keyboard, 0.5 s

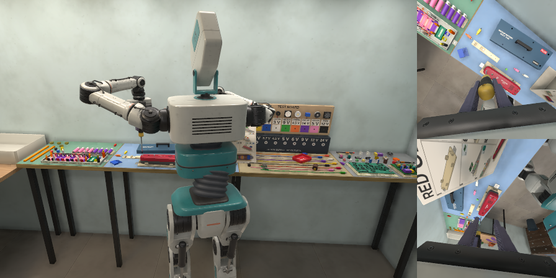R -105 470 1466, -66 73 -16, 24 0 -97, 44. L -375 480 1425, 0 100 0, 74 1 67, 35. Base. Camera 712, 1 35 94, 100 -2 0

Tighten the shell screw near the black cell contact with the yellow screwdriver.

L> d2 f1 w4 q45 x34
